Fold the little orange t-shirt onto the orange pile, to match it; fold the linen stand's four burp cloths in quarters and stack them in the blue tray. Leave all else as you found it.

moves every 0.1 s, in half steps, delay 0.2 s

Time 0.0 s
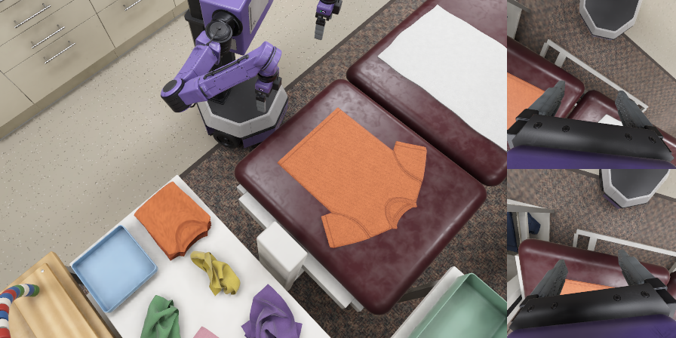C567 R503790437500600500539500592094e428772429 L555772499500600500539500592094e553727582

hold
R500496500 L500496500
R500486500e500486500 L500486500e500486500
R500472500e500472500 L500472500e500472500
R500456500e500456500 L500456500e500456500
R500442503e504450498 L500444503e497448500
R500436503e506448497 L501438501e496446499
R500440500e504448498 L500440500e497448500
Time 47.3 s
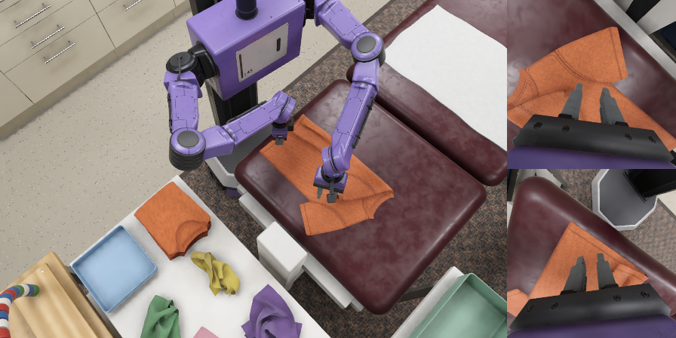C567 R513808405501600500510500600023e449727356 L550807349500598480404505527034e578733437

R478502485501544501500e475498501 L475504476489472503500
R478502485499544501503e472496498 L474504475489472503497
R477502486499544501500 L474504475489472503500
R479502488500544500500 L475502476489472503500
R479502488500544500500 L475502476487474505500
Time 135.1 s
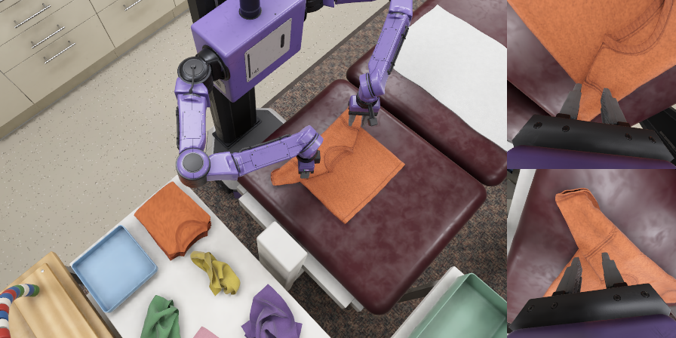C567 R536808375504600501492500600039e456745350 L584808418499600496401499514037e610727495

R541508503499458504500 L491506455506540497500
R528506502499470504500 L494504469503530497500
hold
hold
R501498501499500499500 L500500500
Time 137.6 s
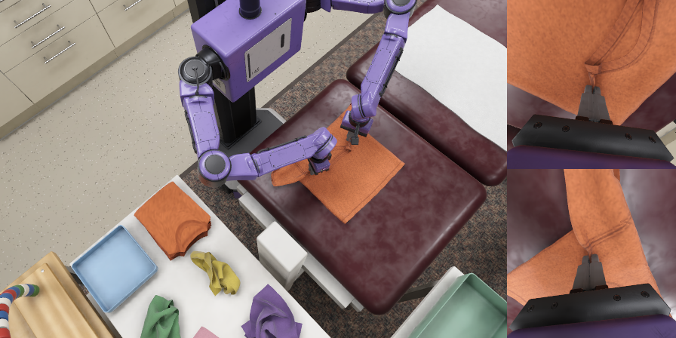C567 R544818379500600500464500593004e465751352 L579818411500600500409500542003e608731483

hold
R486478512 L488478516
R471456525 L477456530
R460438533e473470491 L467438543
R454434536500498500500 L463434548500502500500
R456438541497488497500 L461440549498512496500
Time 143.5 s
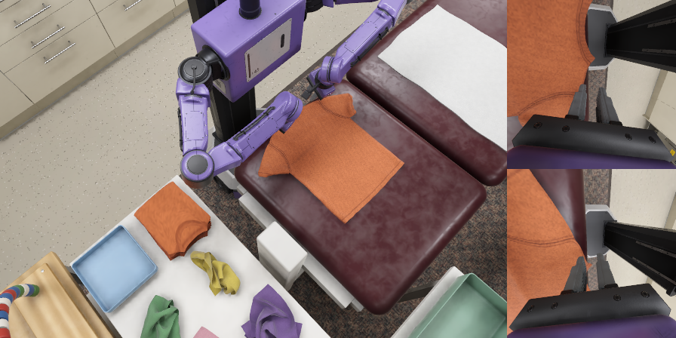C567 R507805416479595522423470557022e454747350 L544805450479595522449470581022e610725495

B500500501
B500500511
B500500529
R501500501 L501500501500498500500 B500500546
B500500553
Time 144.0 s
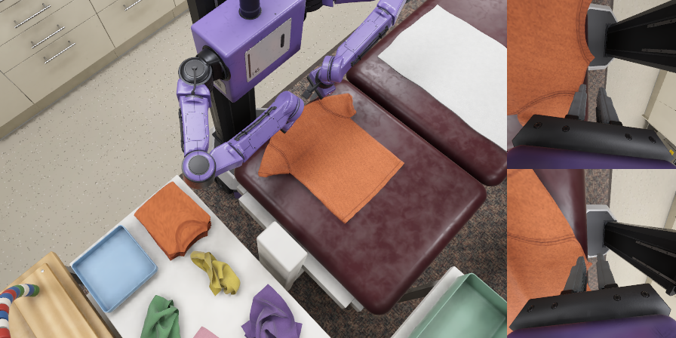C567 R509805416478595522421470554022e459747349 L545805451479595522446470579022e609725500

L502500504 B500500549
L499500501 B500500535
hold
hold
hold
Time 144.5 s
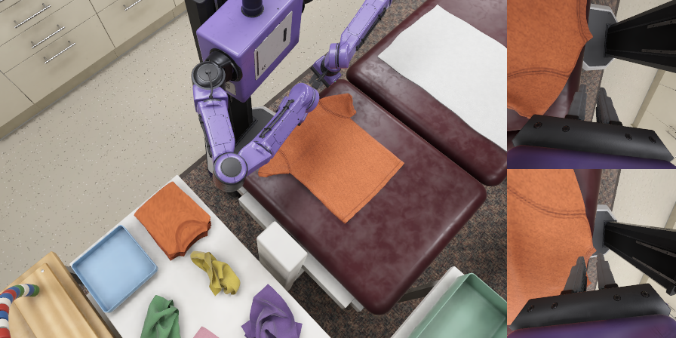C567 R518805421475595518414470542022e477747347 L548805461475595518435470570022e605725518

hold
L500500500
R499500501
hold
hold
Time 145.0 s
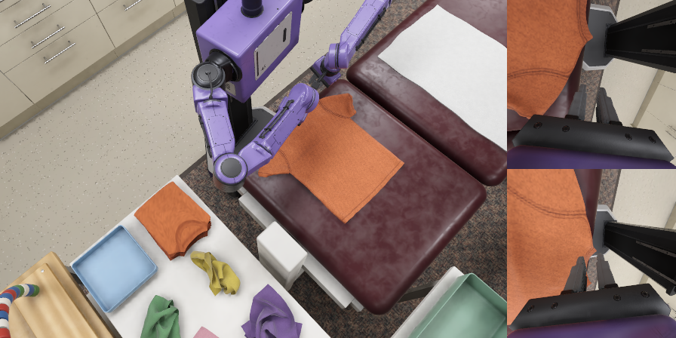C567 R517805421475595518415470542022e477747347 L548805461476595518435470570022e605725517

hold
hold
R524498490498514496500 L508498497498492496500
R546498478496528490500 L520498494496486493503
R564498467494538486500 L525496491493480490500
R569498466495540485500e490498499 L528498491493478490500
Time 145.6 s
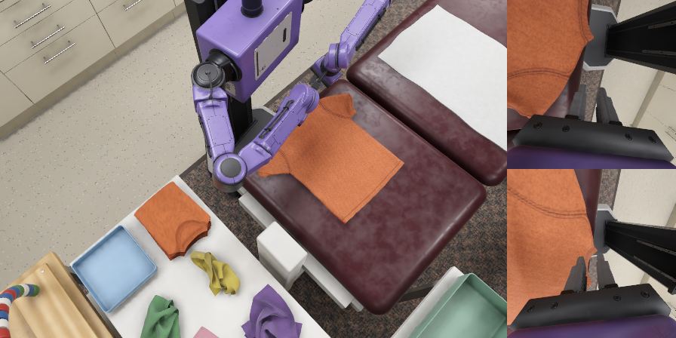C567 R520804420479596519417472548022e476746347 L549804460477596517432472568024e605725518

R569496466495542485500e489500497 L528496491494478489500
R569496466495542485503e493502499 L528496491494478489500
R569496466494542483500e496500499 L528496491493478487500
R570496465494540483500e499498499 L530496492493478487503
R570496465494540483500e504498501 L530498492494478489500
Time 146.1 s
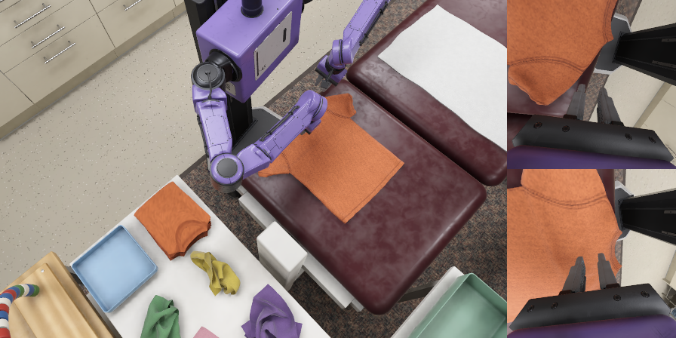C567 R535804412495598519433483572025e475746347 L555804458482598508420481557025e604724523

R570496465494540483500e509498503 L530496492494478489500
R568496463494542483500e509500503 L529496489494478489500
R568496463495542485500 L528496491493478487500
R568496463495542485500 L528496491494478489500
R568494463495540485500 L530496492494478489503
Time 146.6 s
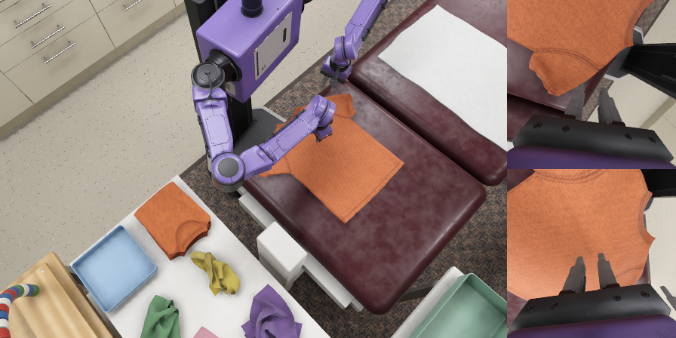C567 R550803404512598514457493590025e476746347 L562803456490599501410490543028e604723527

R567494465494540483500e520496505 L530496492494478489500
R567496465494540483500e521502507 L530496492493480490500
R570500470494542486500e530506509 L527500492493480493500
R574504477495540487500 L525502494493480496500
R577508483496540490500 L525508497494480497500
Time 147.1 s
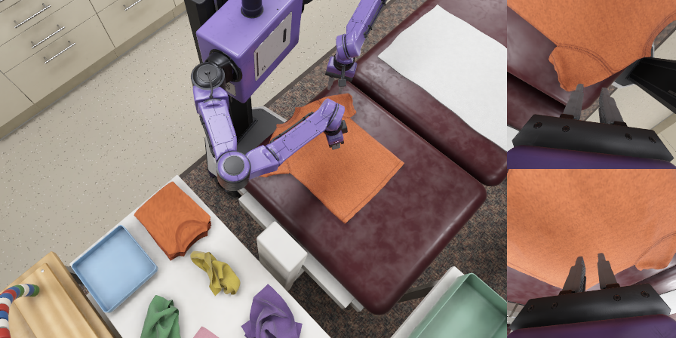C567 R565802397525597504485500599025e481745348 L568802454497600495404499529031e603723530

R579510484496540490500 L525508497496480499500
R579508484497540489500e556504526 L525506497494480500500
R579508484497540489500e556506528 L524506495494480500500
R577508486497540489500e556506531 L524506495494480500500
R577510486496540490500e556506534 L524508495494480500500
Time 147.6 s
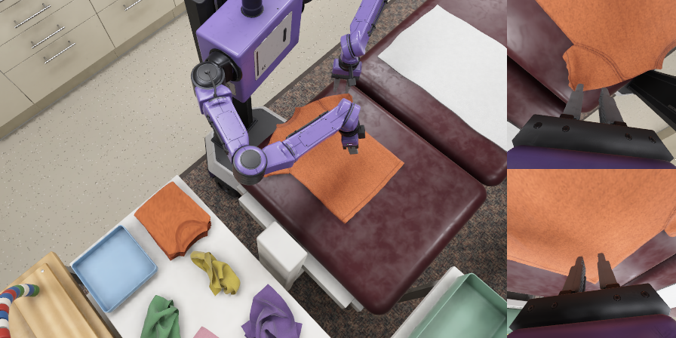C567 R582804393531595493515502599025e493745353 L573804453499600491401501514031e603725534

R577510486496540490500 L524508495494482500500
R577510486496540490500 L524508495494482500500
R577508486497540489500 L524506495494480500500
R576508484497540489500e559506551 L524506495494480500500
R576508484497540489500e559508557 L524506495494480500500
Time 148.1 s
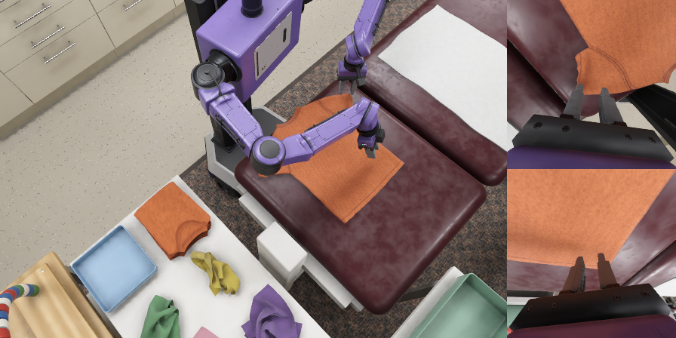C567 R598806389534592481544503590025e506746361 L578805452500599487400500500031e602727536

R576508484496540490500e558510564 L525506497496480499500
R576508484496538490500e560506571 L525506497496480499500
R570508487496536490500e554510574 L523508497496482502500
R549506492497526492500 L516506498496488502500
hold
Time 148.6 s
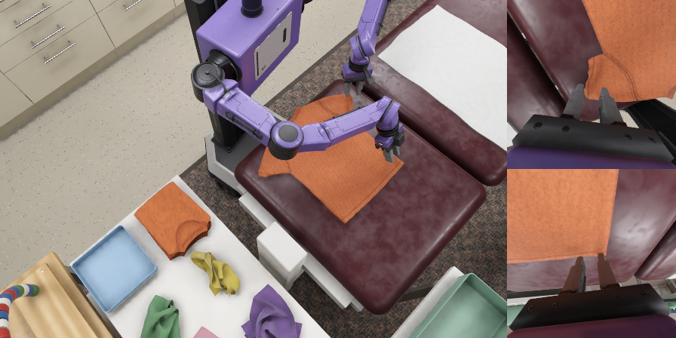C567 R615808385532589468568501573025e518747375 L584807451503599484401500485031e602729539

hold
hold
R499500499500500500500
hold
hold
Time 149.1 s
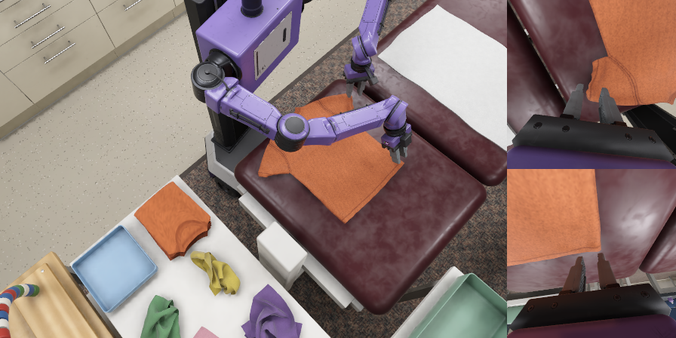C567 R618808385532588466573500569025e521748379 L585807451503598483402500483031e602729539

R518528504500500500504 L490534516504494501500
R533550506 L482566527507488501500
R531556508 L482570527507490501500
R520540505 L492548517
R506524503 L496526507
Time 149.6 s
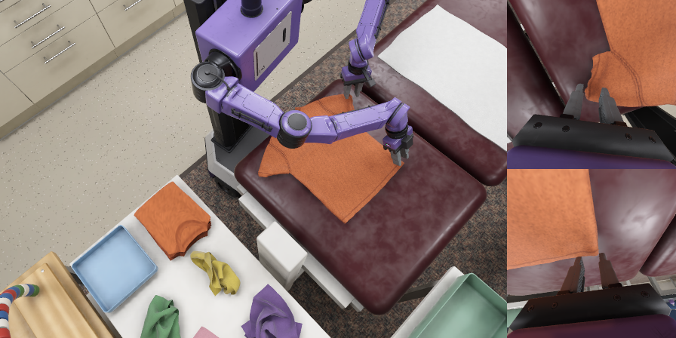C567 R622815385532588466573500568029e524751385 L583815455503599486402500478031e602732538

R500516500 L496516502
R499510499 L496510499
R497506497500500500494 L496506499500500500493
R496504496 L496502499500500500494
R494504494500500500495 L494502497500500500490
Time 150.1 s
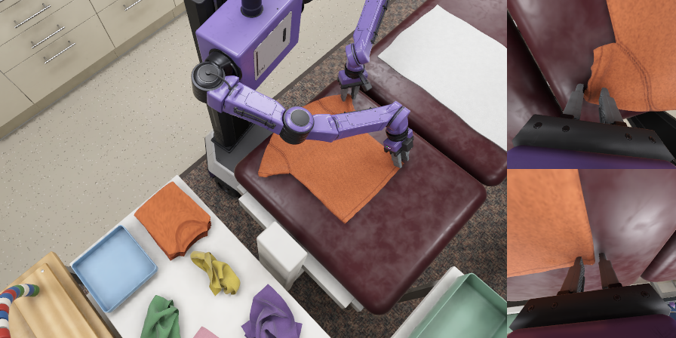C567 R622818386532588466573500569023e524752387 L582819455503599486403500477031e603733537

L493502496500500500493
R496504496500500500493 L494502497500498500490
R496504493 L493502499
R496504493501500501494 L493502499500500500495
R496504493501500501494 L493502499500500500495
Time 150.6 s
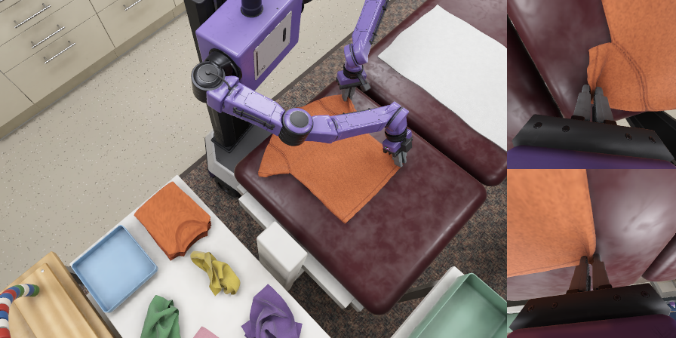C567 R621818385533588465573500569011e524752385 L581819455503599486403500477011e603733536

hold
R497504497
L499502499
hold
hold
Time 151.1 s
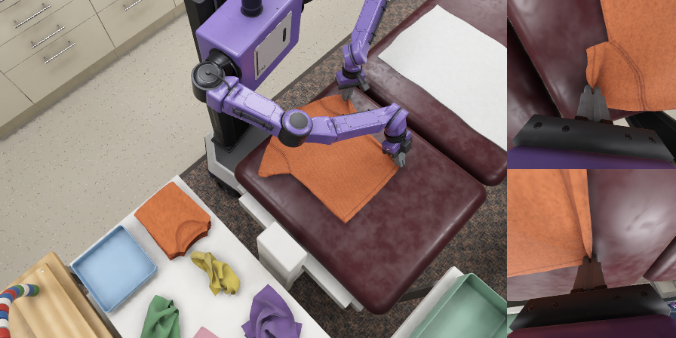C567 R621818384532588466573500569003e523752384 L580819455503599486403500477004e603733536

Le499514501
Le497534511
Le498548517
Le495554517
Re499500501 Le493552519
Le491556519
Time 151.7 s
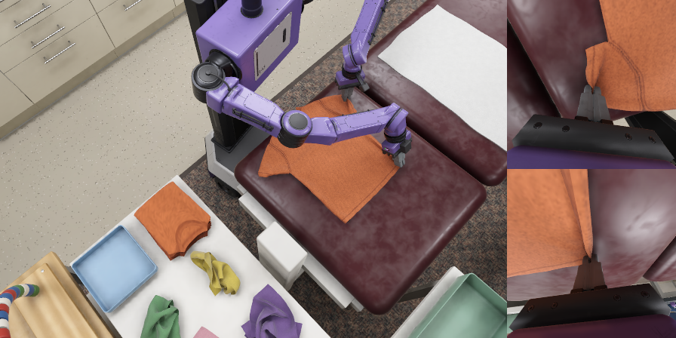C567 R621818384532588466573500569003e523752384 L580819455503599486403500477004e603739538

Le489558520
R499500499500500500500 L496494496501500499500e494542506
R494494494503500497500 L487478488503498494500e504522484
R490488490504500496500 L478464479503496491500
R487484488506500494500 L473454474504494490500
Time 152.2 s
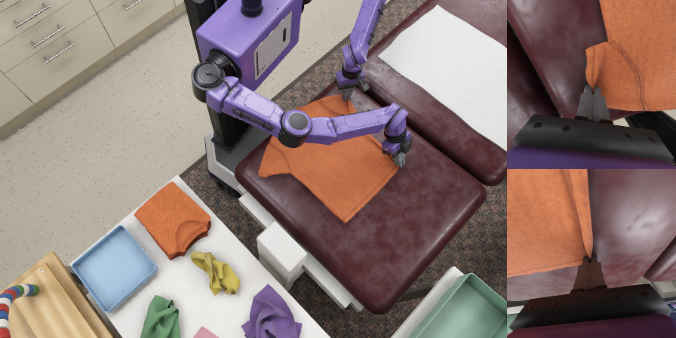C567 R621818384532588466573500569003e523752383 L579819455503599487403500477004e602748540

R487480490506500494500 L471452472503494489500
R487480490506500494500 L471452472504494490500
R488482489506500494500e478496468 L471454472503494489500
R487484488507500493500e475498465 L468454470504494487500
R487486488508500494500e471502467 L465454467504492484500
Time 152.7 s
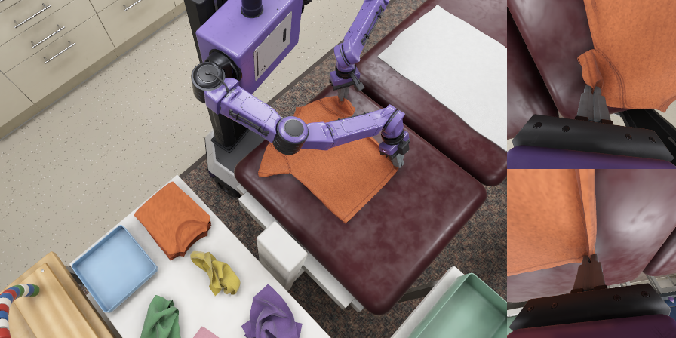C567 R618814382536588469573494569003e518750376 L574809449511599489404508473004e605745528

R486484486508500491500 L464456465505492483500
R486484486508500491500 L464456465505490483500
R486484486508500491500 L465456467507490481500
R487484488510500490500 L465454467507490481500
R487484488510500490500 L465454467505490483500
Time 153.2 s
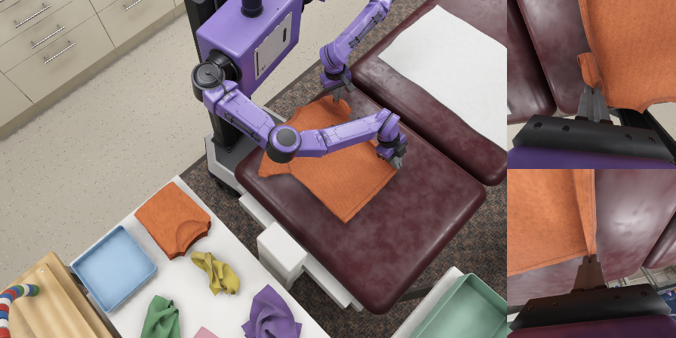C567 R615811379541587474572486568003e512750369 L566799442523597493407520468004e606738508

R486488486510500490500 L464464465507490481500
R483492483511500488500 L461480465507490479500
R480496481513500490500 L461496465507488476500
R478498479514500488500 L462502464507488476500
R480502481511500488500 L461512463507488479500
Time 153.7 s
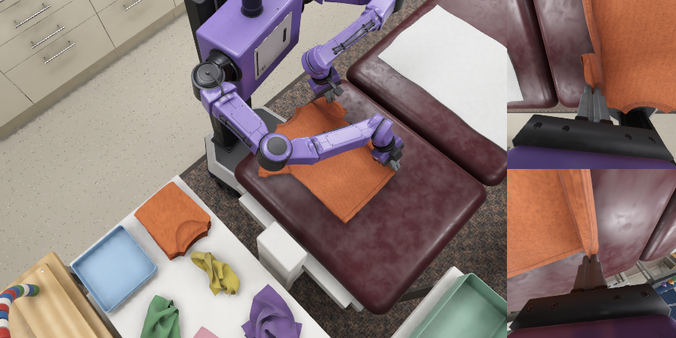C567 R612808376548585480570476567003e505750362 L558792435537593500414535462004e600730487

R481508482510500490500 L461528463505490483500
R484512485507500493500e470516482 L461542463504494487500
R484514485506500494500 L461548463503496489500
R486514486504500496500 L460550464504496490500
R484514485504500496500 L458550463503494491500
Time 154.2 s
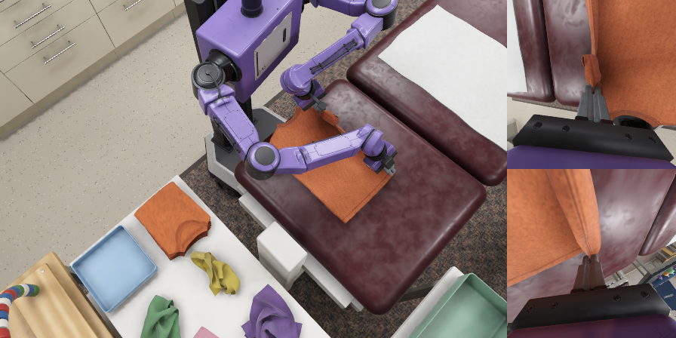C567 R608810372554583487568466564003e498752357 L550797427550586508423548458004e588730468

R486516486506500494500 L458550463501494490500
R486516486506500494500 L460550461501496490500
R486516486506500494500 L460548461501496490500
R484514485504500496500 L460548461503496491500
R486512489504500496500 L465540470501496493500
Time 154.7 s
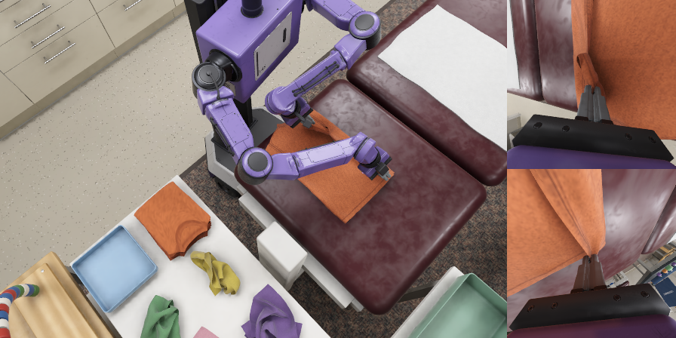C567 R605813369557581490567461563003e492754354 L541808419556582512429555456004e575736456

hold
L493510493
hold
hold
hold
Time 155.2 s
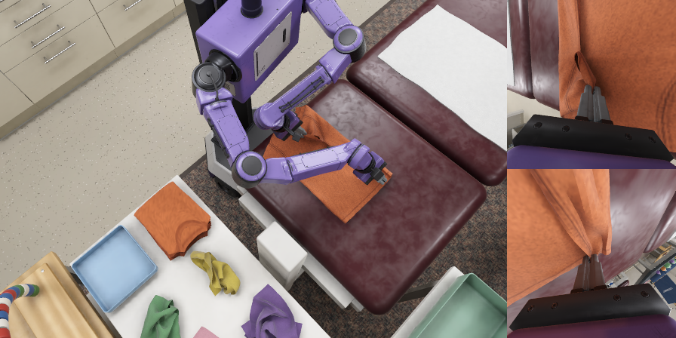C567 R603815367559580491566458562003e490755353 L536814414559579514432558455004e568740451

R494502494 L493502493
R490504490500500500518 L488502486500500500518
R494504494 L493502490
R501500501 L503498497
R506498506 L509498503
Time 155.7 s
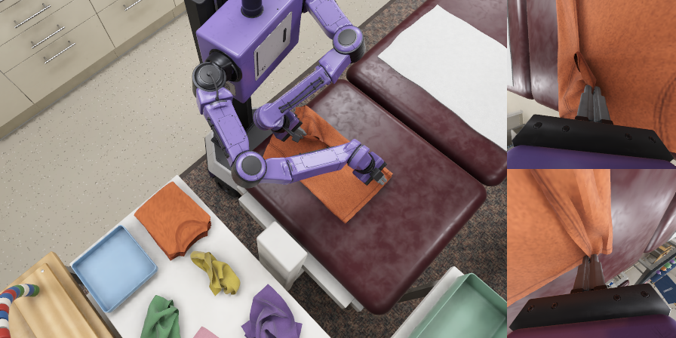C567 R602815366559580491566458562017e489755353 L535814413559580514432558455021e566740451

L507498501499500501500
R497500497494500506500 L500502494492498509500
R490502493489500512500e510496504 L491504486485496519500
R487502490485500516500e514492505 L488506480478494526500
R486504492483500517500e514490505 L490506479475494529500
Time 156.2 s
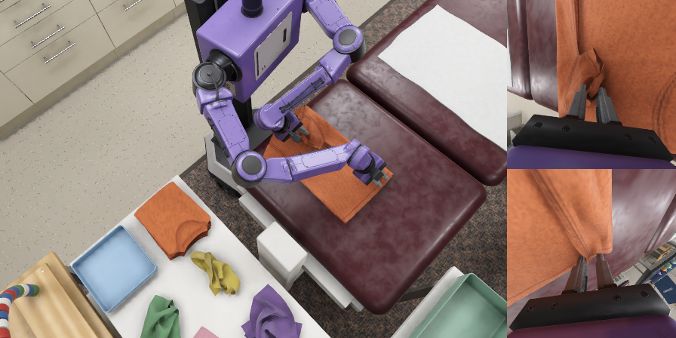C567 R602815367558581490567460563021e490754353 L536814412557581512431555453022e569741452

R486504492482500519500e520490508 L490506479475494529500
R484502490482500519500 L490506479475494529500
R484502488482500519500 L488504478475494529500e536552537
R484502488483500517500 L487504476477494527500e532550536
R484502488 L484504473485498519500
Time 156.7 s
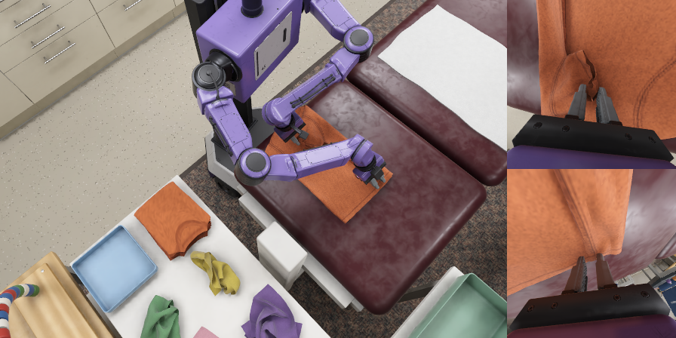C567 R599816364547586480571477567021e494752354 L533816408538592499424531443022e578750459

R481500485493500507500 L480504472
R477500481 L474502469497500503500
R477502478 L472502468
R478502479 L472502468
R478498482501500501500 L480498472
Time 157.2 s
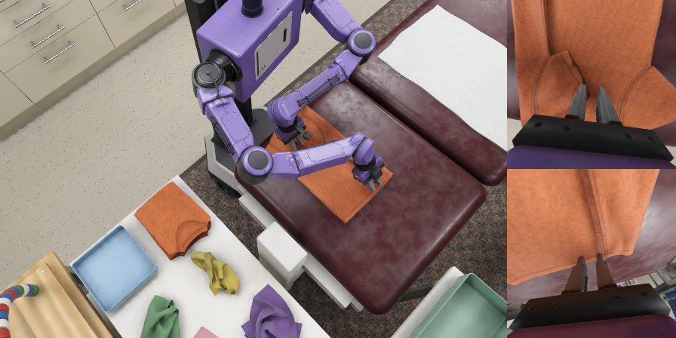C567 R595816361541587474572486568021e492751353 L529816402528596492423517439022e577755459

R469480487502500507500 L500478486500496508500
R457462490500500514500e477478486 L524456504500492517500
R449446493500500520500e477470486 L543440516499490524500
R446442496501498523500e479468488 L550436523499490527500
R446440496501498523500 L551434521499490527500
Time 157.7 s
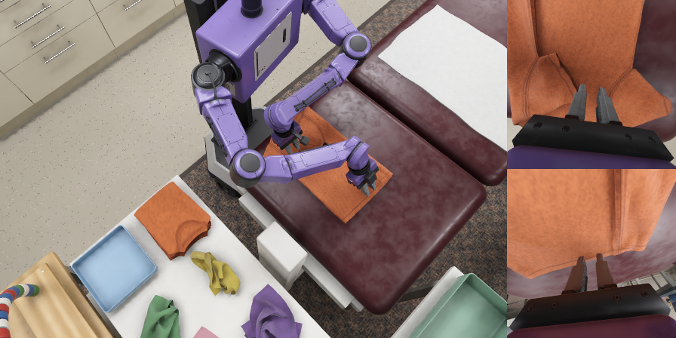C567 R588812358537589475572489568021e487747351 L528812398523597492423513437022e579754461

R448444494501500523500 L547438520502490524500
R463458495500500517500 L533456512502492516500
hold
L506494503500498503500
hold
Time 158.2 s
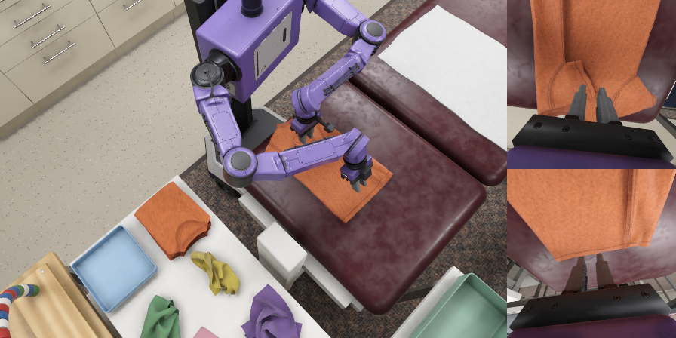C567 R578801357524594475573499569021e484741349 L538800402507600493427500432022e588753470

L500500500
hold
R483500500500494500500 L520500508499498499500
R456502500503486503500 L559502523497496497500
R431502497504478504500e430508480 L594504535494494494500
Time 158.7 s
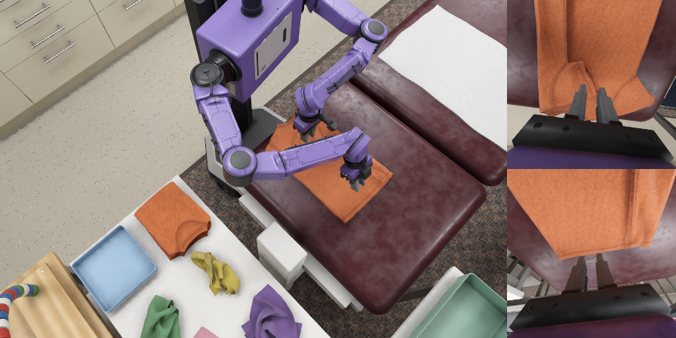C567 R577801357523594475572500569021e483740349 L539800402506600493427500431022e589753470

R416504498504472507500 L614504543494494492500
R414504498504470507500 L618504544494494492500
R412504496504470507500 L620502545494492492500
R411504498504472507500 L618504544493492493500
R411504498504472507500 L618504544494492492500e530504596
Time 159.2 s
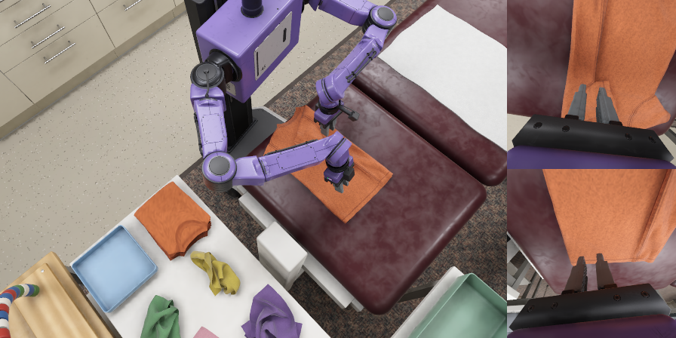C567 R561802356524595482558500582021e466741345 L561800410511599489430500428022e600752488

R421504513504470507500 L609506519494492492500
R440508540504468507500 L596508472493488487500
R455510565503466508504e473508502 L583512427491484486503
R463512576502466510500 L576516404490484485500
R466514579502466510500 L574516397488482483500
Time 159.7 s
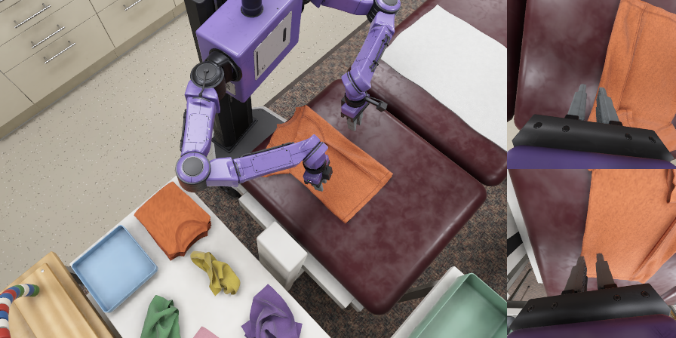C567 R545803362523597490538500593025e452741345 L584802410519597485436500423025e603753497

R469512581502466510500 L573514395488484483500
R468512583503464508504 L571512397488484483503
R468510583503464508500 L570512395488484483500
R466512581503466508500 L570512395487482482500
R466510581503466508500e521510501 L570514395487482482500
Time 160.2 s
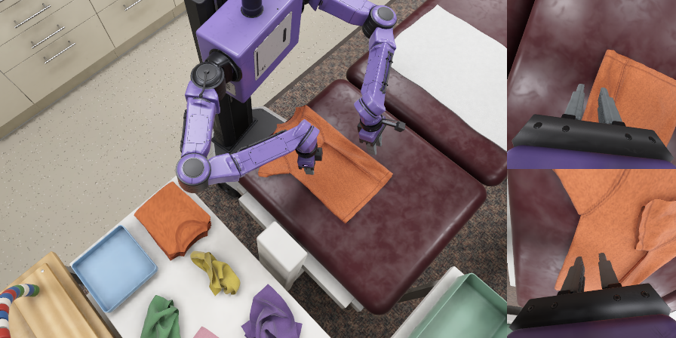C567 R539806379518598497513501599029e453742345 L600805388531593481446501416028e596753482

R472510567502472507500 L556510415490486485500
R483506541 L534506447
R493502516501492501503
hold
R500498500500500500500
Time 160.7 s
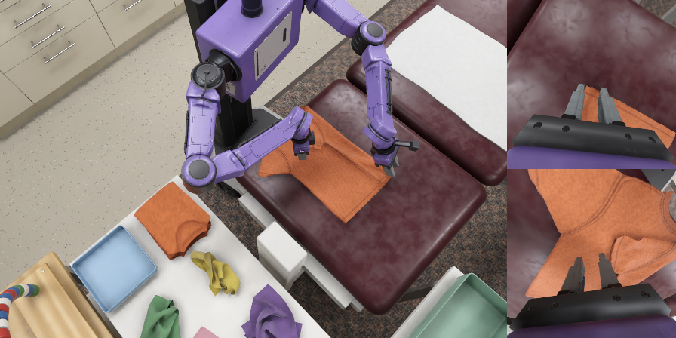C567 R534807391514599500495500600032e456743345 L610807373541589479454501411028e587754468

R500500500
hold
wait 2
B500500496
B500500484
B500500466
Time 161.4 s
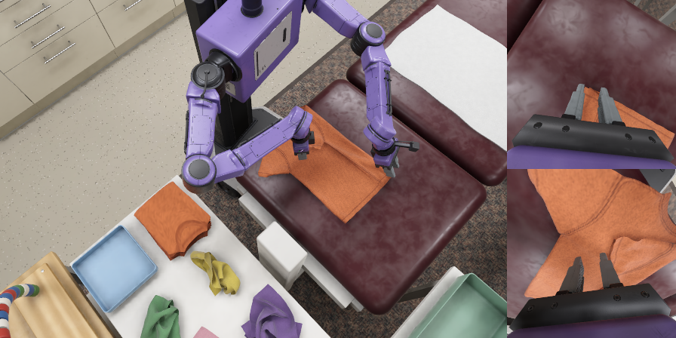C567 R533807391514599500495500600032e456743345 L610807372542588478454500411028e587754468

L497500497 B500500449
R496500499 L496498496 B500500438
R496500499 B500500433
L497498500 B500500434
L499500501 B500500440
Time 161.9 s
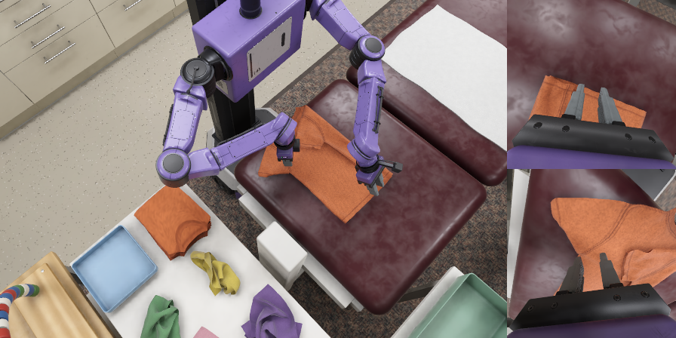C567 R517807383514599498514500599032e432743352 L588807351537588471438500421028e583754449

B500500451
L501500501 B500500465
L504500501 B500500483
R504498501
L506500503
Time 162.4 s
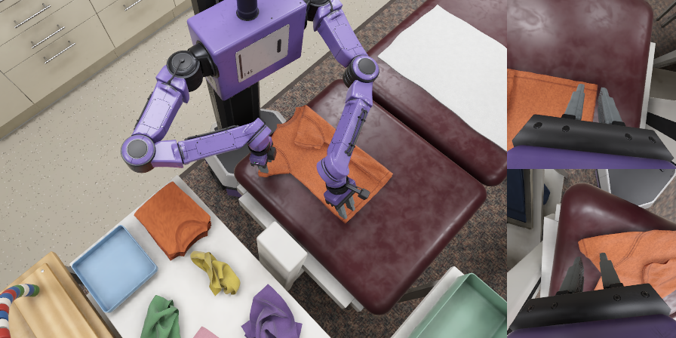C567 R501807379514599496529500596032e413743362 L567807336532588466427500432028e577754433

hold
R500500500
hold
hold
hold
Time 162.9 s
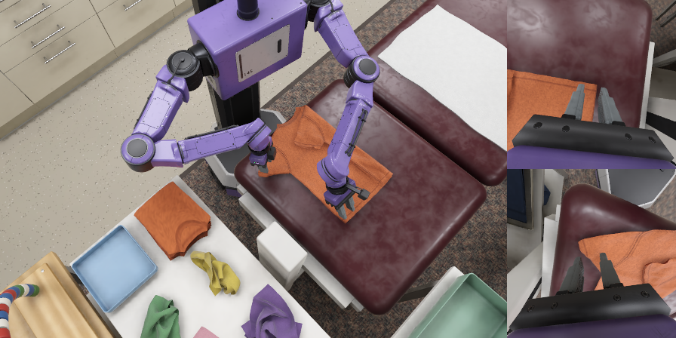C567 R502807379514599496529500596032e413743361 L568807336532588466427500432028e578754434

R490536496500516500500 L503532491
R477566492500528500500 L504560484
R477570492501528501500 L504564484
R486548495 L501544490
R496526499 L500524497
